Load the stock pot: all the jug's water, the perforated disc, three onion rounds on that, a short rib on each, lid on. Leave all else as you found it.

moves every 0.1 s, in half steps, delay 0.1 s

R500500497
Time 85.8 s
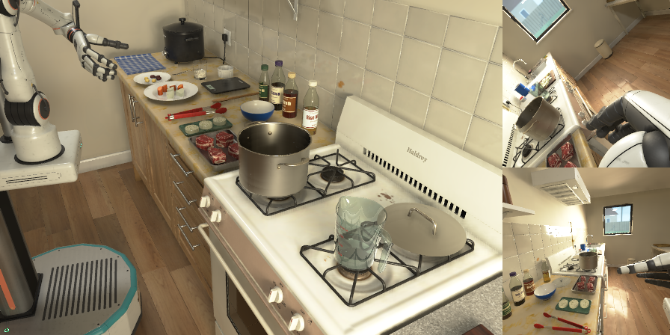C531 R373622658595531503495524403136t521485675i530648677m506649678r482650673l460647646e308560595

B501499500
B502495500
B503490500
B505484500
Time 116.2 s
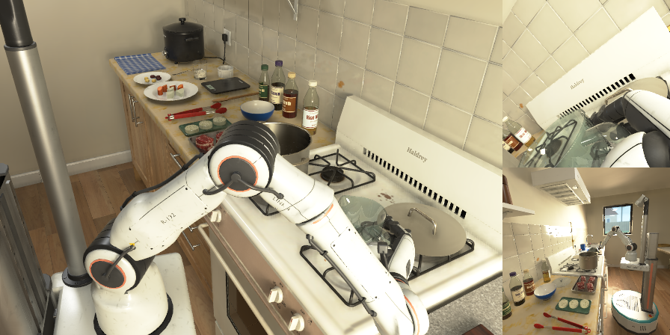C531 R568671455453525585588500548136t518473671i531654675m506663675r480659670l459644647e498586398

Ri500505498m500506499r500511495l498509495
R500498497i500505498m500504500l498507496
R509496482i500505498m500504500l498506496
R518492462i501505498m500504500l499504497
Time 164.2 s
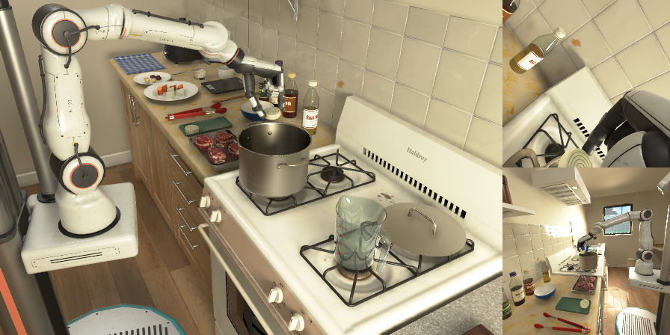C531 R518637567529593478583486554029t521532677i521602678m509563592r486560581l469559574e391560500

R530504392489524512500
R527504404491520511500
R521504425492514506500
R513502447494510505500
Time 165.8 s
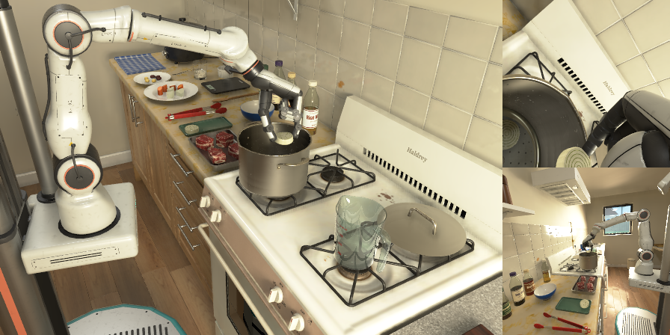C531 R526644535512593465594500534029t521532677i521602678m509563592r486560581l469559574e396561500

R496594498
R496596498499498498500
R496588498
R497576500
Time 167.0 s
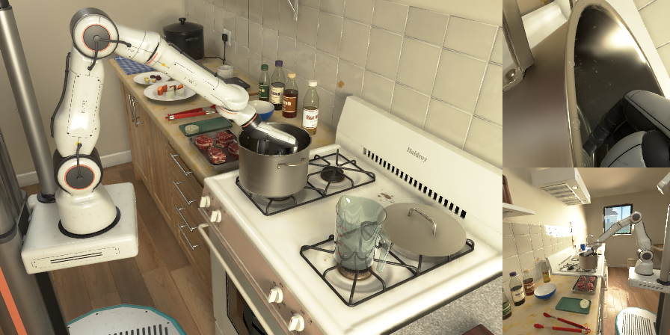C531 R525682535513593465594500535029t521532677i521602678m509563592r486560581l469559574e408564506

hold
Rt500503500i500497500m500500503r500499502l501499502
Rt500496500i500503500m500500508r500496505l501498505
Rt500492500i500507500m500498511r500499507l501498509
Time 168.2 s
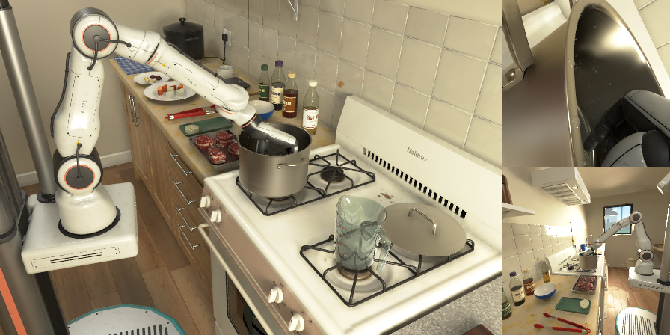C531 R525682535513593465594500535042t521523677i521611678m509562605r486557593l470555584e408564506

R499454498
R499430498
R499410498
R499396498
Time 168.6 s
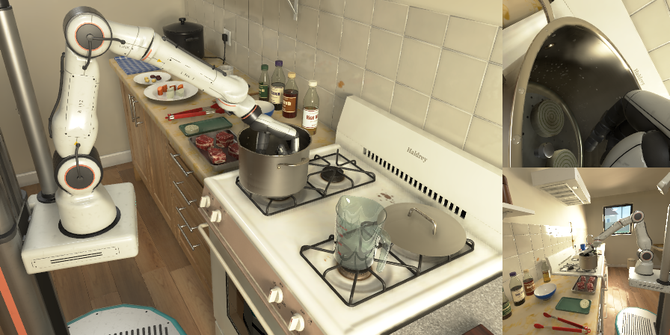C531 R525673535514593465594500535042t521523677i521611678m509562605r486557594l470555584e404562504

R497390500
R495386507501500502500
R490390519504498499500i500499500
R473418551510496494500
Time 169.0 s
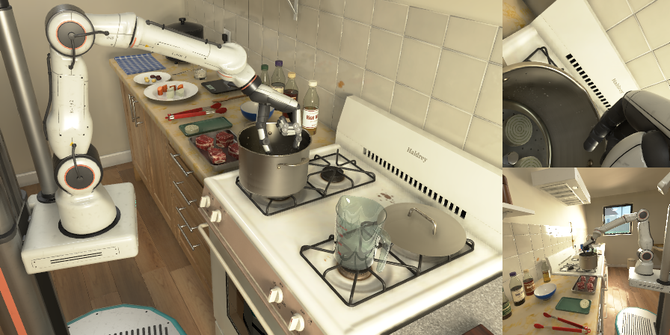C531 R525649536514593465594499535042t521523677i521611678m509562605r486557594l470555584e396561501

R456452581518494490500
R446478600523494486500
R442490606524492485500
R439496608524492485500
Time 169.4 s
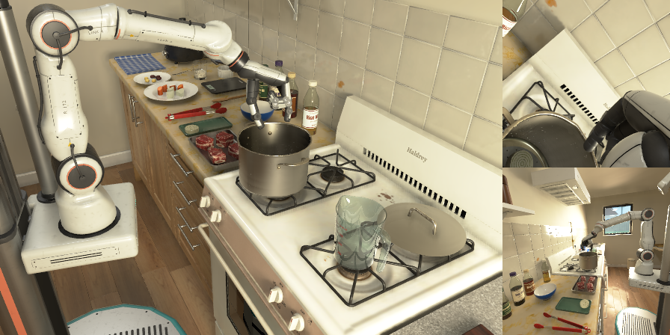C531 R518637549520595475592490538042t521523677i521610678m509562605r486557594l470555584e387560497

R441500604524492485500
R439510605524490488500
R437518605524490491500
R436528601522490495500
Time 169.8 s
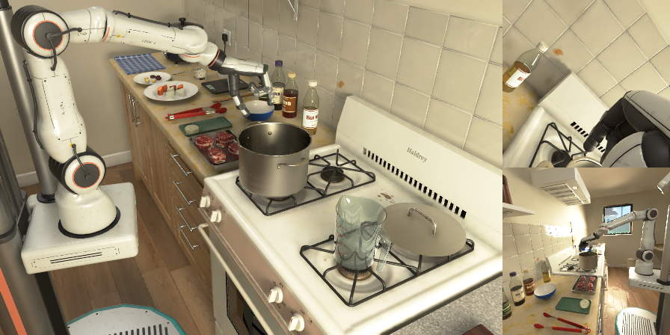C531 R505637577534594495587471540042t521523677i521610678m509562605r486557594l470555584e383560494

R435538596519490497500
R434548592517490499500
R434556586514492501500
R435560581511492504500
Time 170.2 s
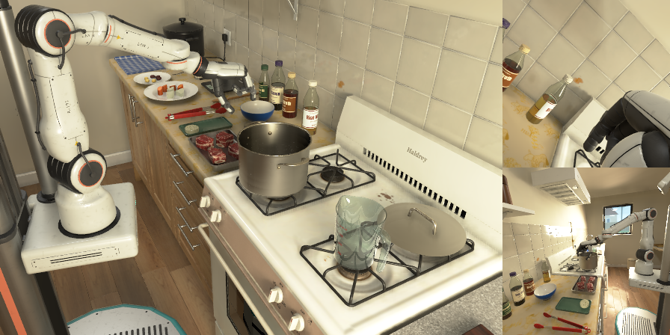C531 R490644600537592510583462541042t521523677i521610678m509562605r486557594l470555584e386560497

R433564579511490507500
R429564577511490509500
R428558576509490514500
R425552576508490516500
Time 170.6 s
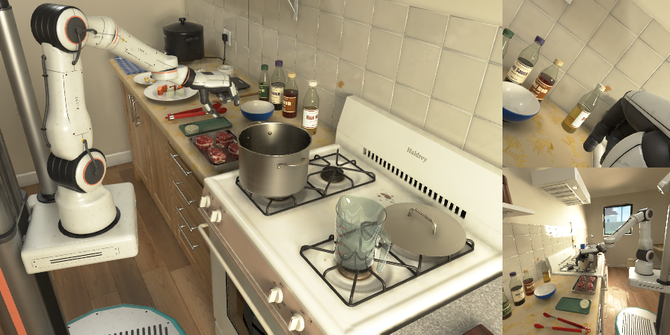C531 R475658619533593519582462544042t521523677i521610678m509562605r486557594l470555584e390561506

R424546577505490519500
R419540575505492525500
R418534576503490529500
R418532574503490531500
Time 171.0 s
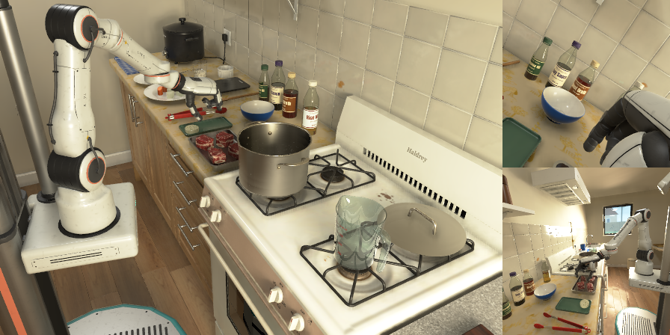C531 R457669637518595524584472547042t521523677i521610678m509562605r486557594l470555584e393563518

R421534571501490533500
R437542555503490531500
R458548537503490529500
R483544517502492522500
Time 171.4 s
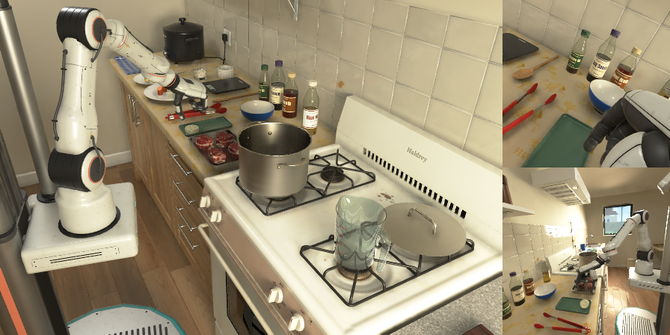C531 R439678652494597525584491553042t521523677i521610678m509562605r486557594l470555584e394567528

R498534504503496513500
R503518497502498506500
hold
hold
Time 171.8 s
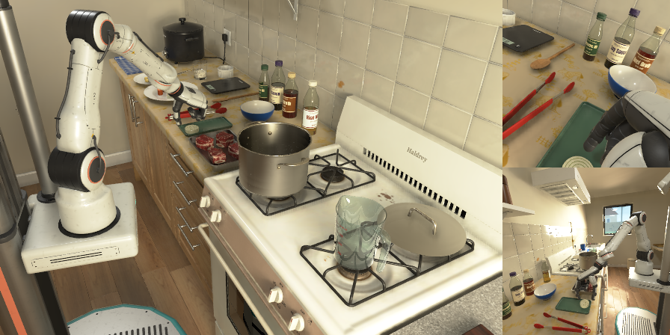C531 R436686655483595525583500556042t521523677i521610678m509562605r486557594l470555584e397569533

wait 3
R500498497
hold
hold
R510508502
R516518507501498502500
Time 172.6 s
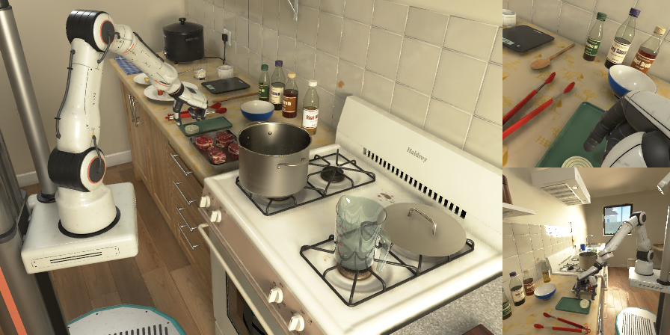C531 R437686655483595526583500556042t521523677i521610678m509562605r486557594l470555584e397569533

R515526506
R511524504500500500500
R509514505
R514504507
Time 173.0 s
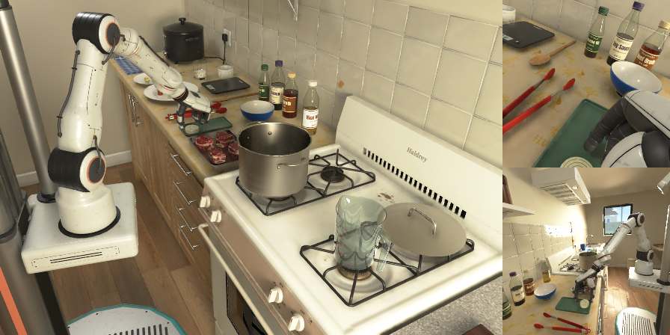C531 R440691656482595525582500557042t521523677i521610678m509562605r486557594l470555584e399571537

R515500508
R515504508
R508510504
R503512500
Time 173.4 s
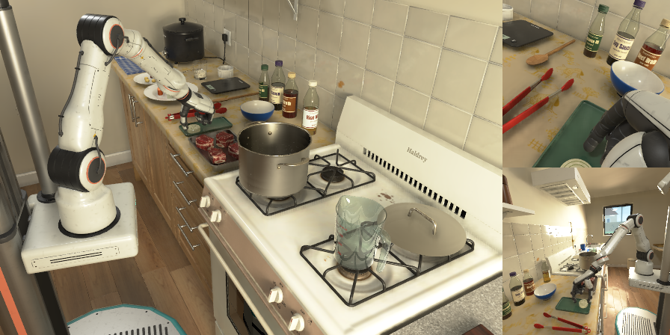C531 R442692658482595525582500557042t521523677i521610678m509562605r486557594l470555584e401573540

R502508499
hold
hold
hold
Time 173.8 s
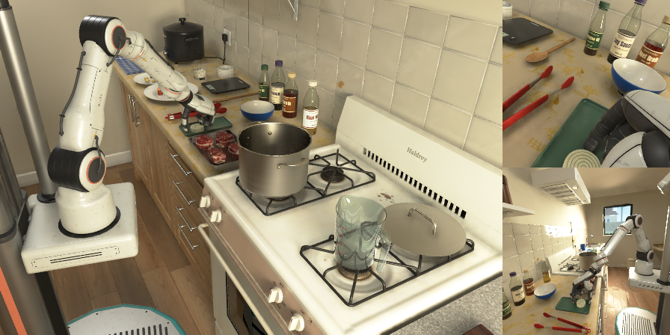C531 R443695659482595525582500557042t521522677i521610678m509562605r486557594l470555584e402574541

Rt500504500i500497500
Rt500509500i500492500
Rt500513500i500488500
Rt500512500i500488500
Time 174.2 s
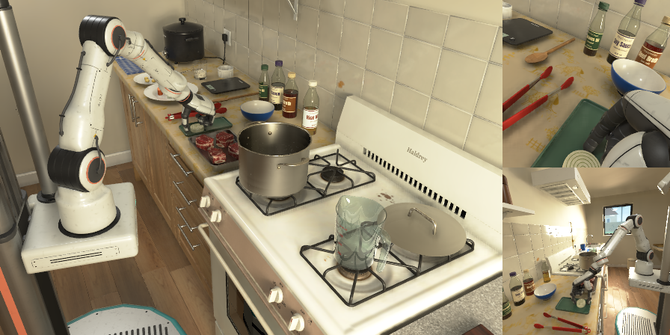C531 R443695659482595525582500557036t521526677i521607678m509562605r486557594l470555584e402574541

Rt500504499i500496499r500500499
Rt500509498i501490498m500500496r500500496l501501497
Rl501501496
Rm500500495r500500496
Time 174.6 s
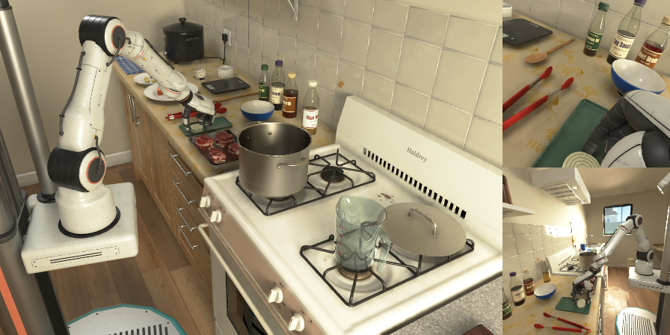C531 R443695659482595525582500557031t521530677i521603678m509562604r486557593l470556584e402574541

R499496498t501509499m500500495r499500496l500501497
R499478498r499500496l500501497
R499452498m500500496r500501496l500501497
R500422497500496500500m500500496r500501496l500501497
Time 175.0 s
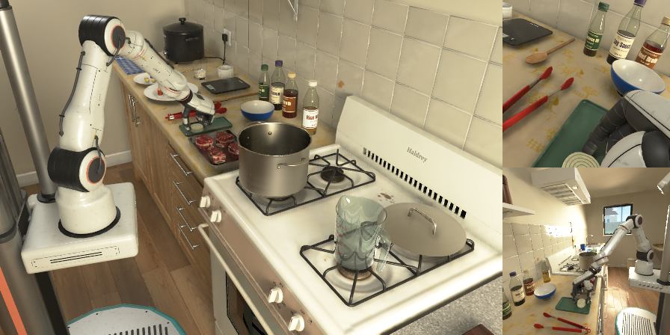C531 R443693659482595525583500556029t521531677i521602678m509562597r486557587l470557579e401573540

R502408493500494500500m500500496r500501496l500501497
R516412479500490500500m500501497r500501497l500501497
R532424460500486500500r500502498
R545438447501484502500m500501499
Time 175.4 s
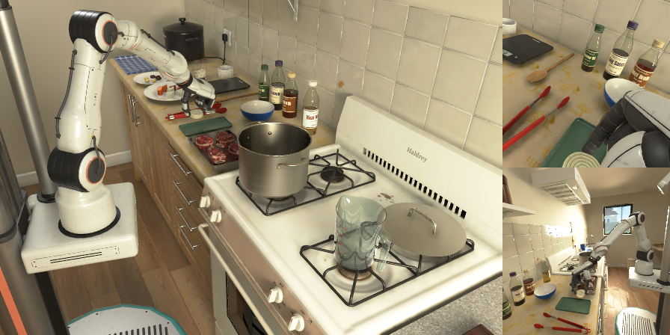C531 R445676657482595525580500560029t522532677i521602678m509562593r486559582l469559575e399569531

R552454438500484503500
R560468432498484501500
R567470424500484500500
R569464417500484500500
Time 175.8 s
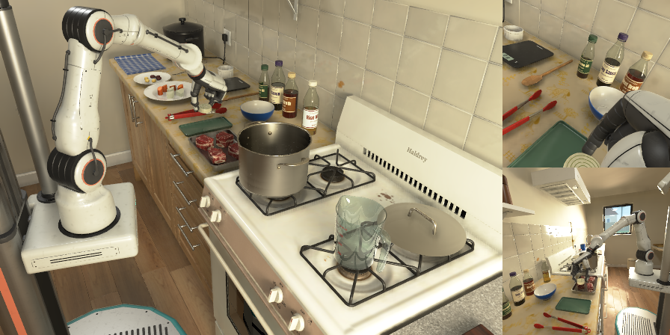C531 R456665644479595523573500568029t522532677i521602678m509563592r486560582l469559574e400565521

R570454413500482500500
R570444413500484500500
R568430412500484500500
R560422413498486501500
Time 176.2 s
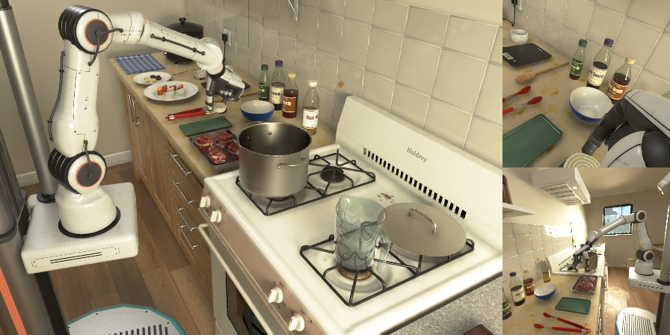C531 R472656625477595521564499577029t522532677i521602678m509563592r486560582l469559574e401563512

R556428409497486500500
R556442399497486500500
R555458389498484501500
R554474384498482501500
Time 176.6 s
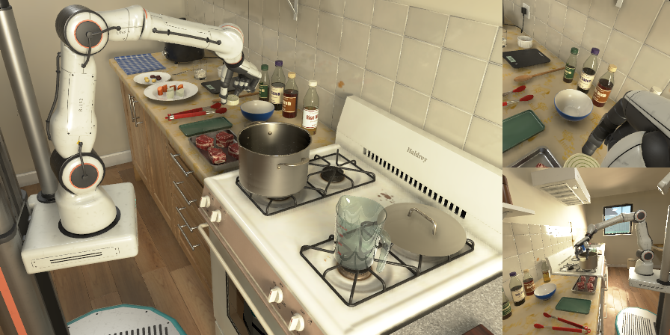C531 R484641605475595518556499583029t522532677i521601678m509563592r486560582l469559574e401562506

R556486380498482501500
R556492380497482503500
R553498380496482501500
R549504381496482501500
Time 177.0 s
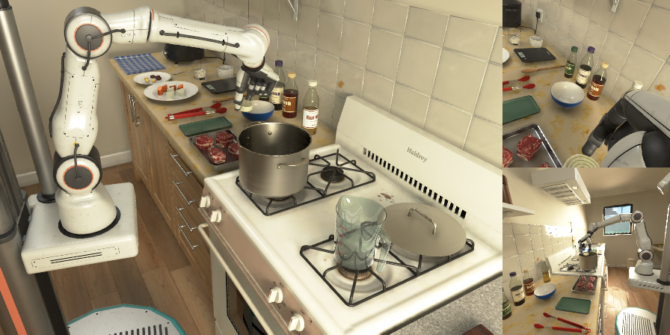C531 R495637583473595516547498588029t522532677i521601678m509563592r486560582l469559574e407563503

R545506389497484503500
R541506403497486503500
R531506425496488501500
R519506448496492501500
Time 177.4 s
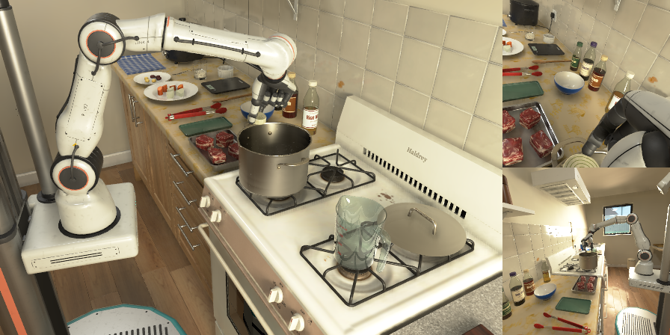C531 R507637556472595513535498594029t522532677i521601678m509563592r486560582l469559574e416566500

R510504468
hold
R499500496498498501500
hold
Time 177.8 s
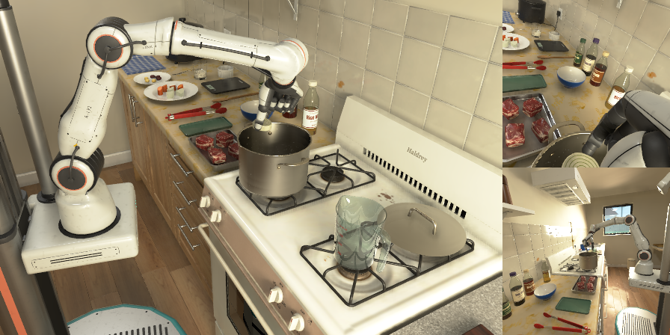C531 R510638548471595510531499595029t522532677i521601678m509563592r486560582l469559574e420567499

R499500498
hold
R496508498
R496526498499500498500
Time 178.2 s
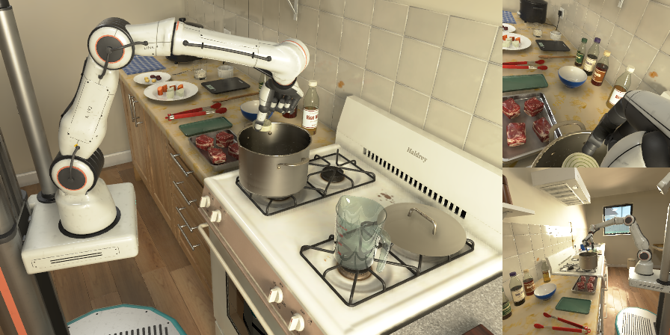C531 R510638548470595510531500595029t522532677i521601678m509563592r486560582l469559574e421568499

R497546500
R497564500
R499576498
R499580498
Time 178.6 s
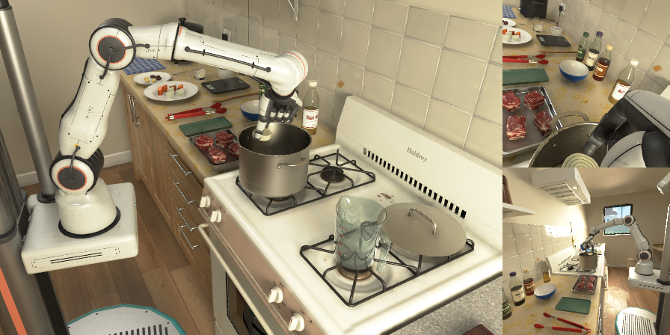C531 R510646548471595509531500595029t522532677i521601678m509563592r486560582l469559574e422568499

R496582498
R496580498
R496572498
R496558498499500498500
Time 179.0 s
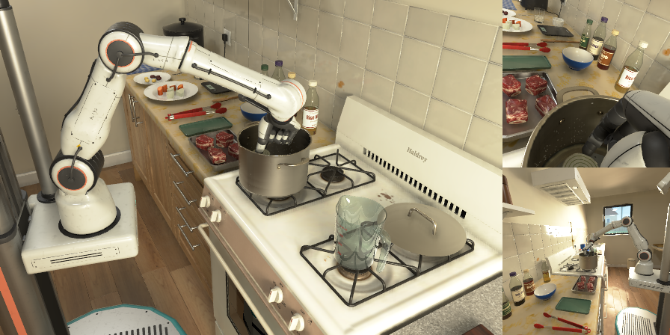C531 R510666548470595509530500595029t522532677i521601678m509563592r486560582l469559574e427571500

R497546497
R499534498
R499528498
R497524500
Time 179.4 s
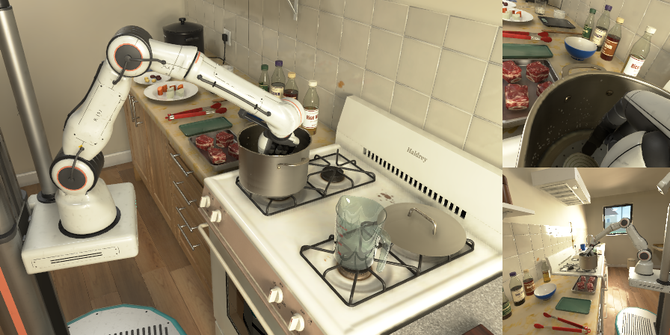C531 R509678548470595509530501595029t522532677i521601678m509563592r486560582l469559574e431573500

R497518500
hold
hold
R499498498
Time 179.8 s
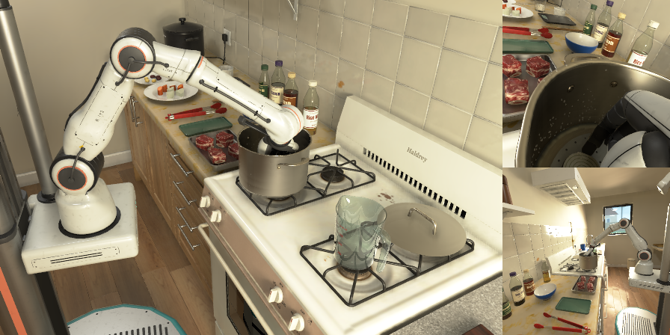C531 R509682548470595509530501595029t522532677i521601678m509563592r486560582l469559574e432574500

hold
hold
hold
hold
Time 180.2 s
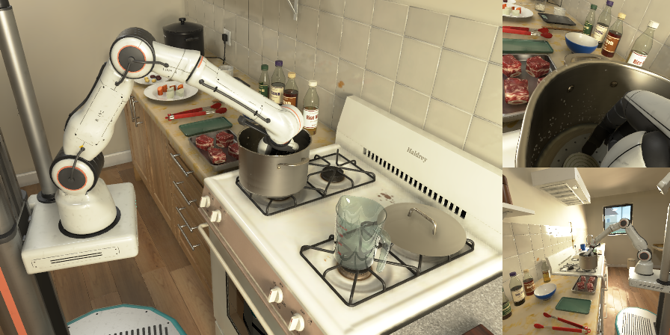C531 R509682548471595509530501595029t522532677i521601678m509563592r486560582l469559574e432574500

R497500500
hold
hold
hold
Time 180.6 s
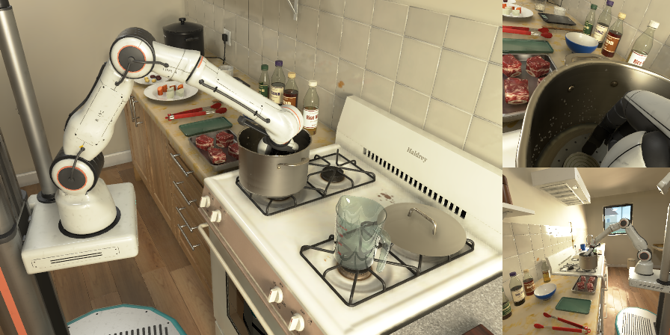C531 R509682548471595509530501595029t522532677i521601678m509563592r486560582l469559574e432574500

Rt500507499i501493499m500500501r499500501l501499501
Rt500501500i501499500m500499506r500498504l501499502
Rt500494500i501506500m500500509r500498509l501497507
Rt500492500i500508500m500500509r500500507l500498505
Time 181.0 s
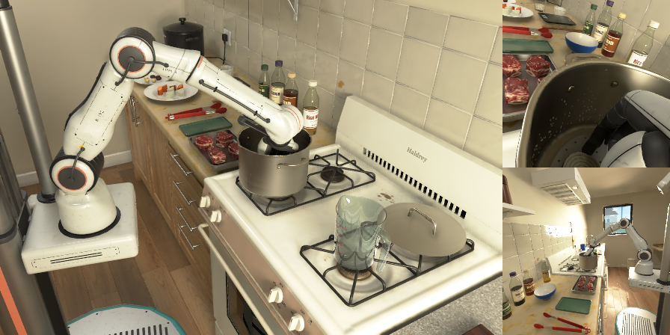C531 R509682548471595509530501595030t522531677i521602678m509563594r486559583l469558575e432574500

Rt500493500i500507500m500500508r500500505
Ri500503500r500500503l500500502
Rt500499500l501500502
Rr500499502l501500502
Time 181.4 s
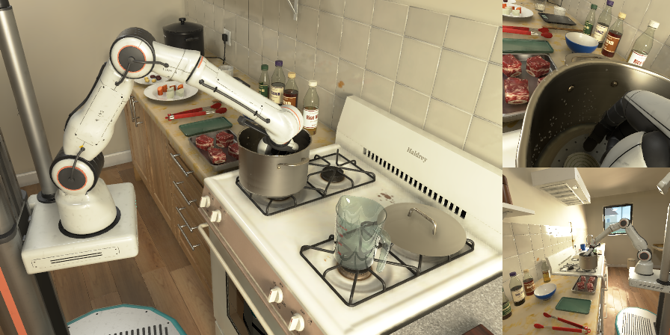C531 R509682548471595509530501595042t521523677i521610678m509562605r486558591l469556581e432574500

Rr500499502l501500503
hold
R499486498
R499466498
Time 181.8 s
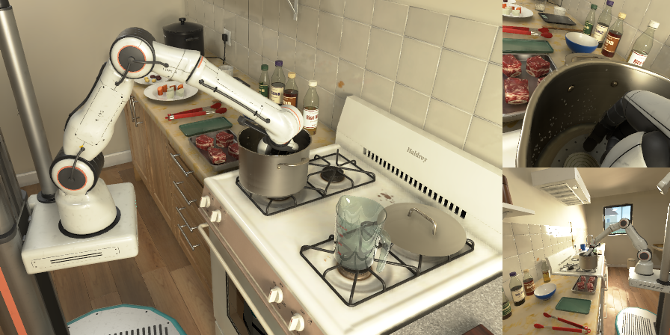C531 R509682548471595509530501595042t521523677i522610678m509562605r486557594l470556584e432574500

R499442498
R497420500
R497402500
R499392498
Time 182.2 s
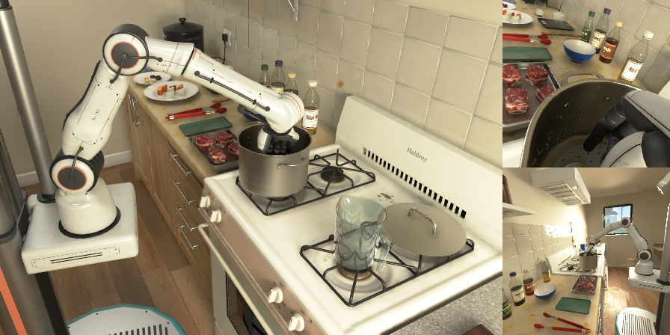C531 R509671548471595509530501595042t521523677i522610678m509562605r486557594l470556584e427571500

R498390501501502502500
R495388507501504502500
R486404527498514501500
R472432557498530501500
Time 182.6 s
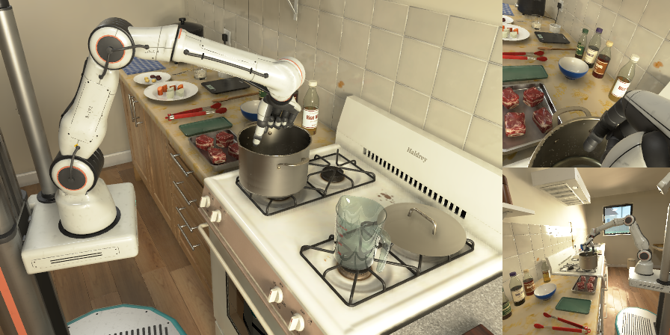C531 R509647549471595510532500595042t521523677i522610678m509562605r486557594l470556584e420567499

R462464579501542502500
R457484588500548500500
R457492588500548500500
R458494587502546499500
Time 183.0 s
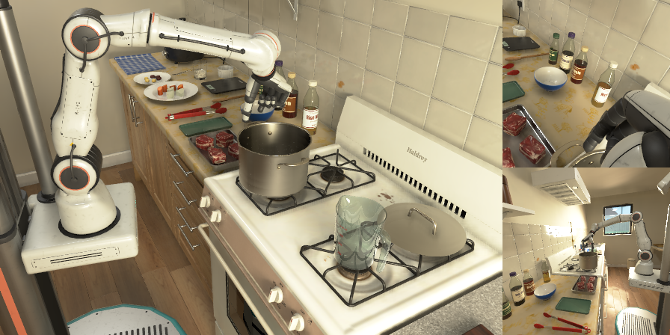C531 R502637565474595517558502582042t521523677i522610678m509562605r486557594l470556584e404562500

R462496579502546496500
R465498571500542497500
R466498565502536499500
R470502561502534499500
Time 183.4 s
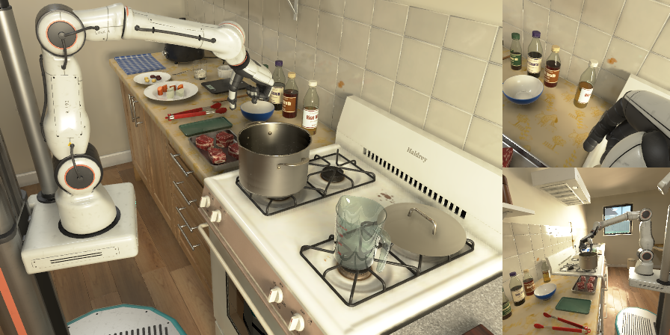C531 R495636583481595524582501558042t521523677i522610678m509562605r486557594l470556584e391560499

R472506554500532497500
R471508553500530497500
R471510550500530500500
R473514549500530500500
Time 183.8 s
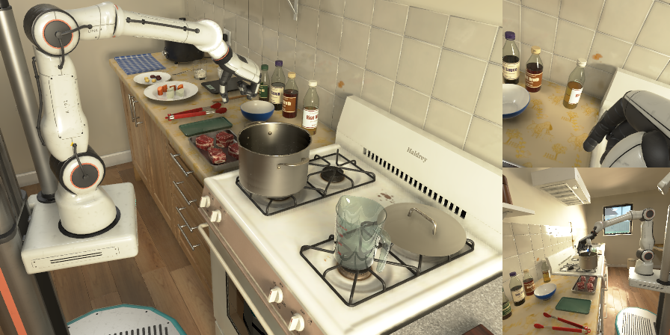C531 R489637596489595528593500536042t521523677i522610678m509562605r486557594l470556584e387560498

R473520549502532499500
R472522547502532499500
R470530548500532500500
R467540551500536500500
